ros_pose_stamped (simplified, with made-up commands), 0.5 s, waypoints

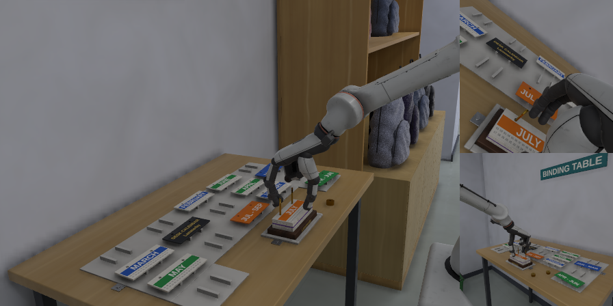R 519 29 72, 1 2 -100, 100 -2 1, 61, tips 22 26 176, 34 108 178, 9 108 178, -14 61 79, -31 59 72. Base. Camera 137 1026 542, 47 -83 -30, -88 -48 -5
pose: {position: {x: 0.5193, y: 0.0292, z: 0.0718}, orientation: {x: -0.713, y: -0.701, z: -0.008, w: 0.004}}
gripper: {position: 0.0608}
thumb: {thumb_x: 0.0218, thumb_y: 0.0256, thumb_z: 0.1764}
index: {index_x: 0.0341, index_y: 0.1078, index_z: 0.1782}
middle: {middle_x: 0.0094, middle_y: 0.1077, middle_z: 0.1778}
ring: {ring_x: -0.0142, ring_y: 0.0610, ring_z: 0.0795}
little: {little_x: -0.0313, little_y: 0.0592, little_z: 0.0721}
base: {forward: 0.0000, left: 0.0000, turn_left: 0.000}

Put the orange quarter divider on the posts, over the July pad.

pose: {position: {x: 0.5920, y: 0.0237, z: 0.1270}, orientation: {x: -0.708, y: -0.706, z: -0.007, w: 0.005}}
gripper: {position: 0.0635}
thumb: {thumb_x: 0.0218, thumb_y: 0.0239, thumb_z: 0.1764}
index: {index_x: 0.0341, index_y: 0.1093, index_z: 0.1782}
middle: {middle_x: 0.0094, middle_y: 0.1089, middle_z: 0.1778}
ring: {ring_x: -0.0141, ring_y: 0.0583, ring_z: 0.0901}
little: {little_x: -0.0301, little_y: 0.0553, little_z: 0.0840}
base: {forward: 0.0000, left: 0.0001, turn_left: 0.000}
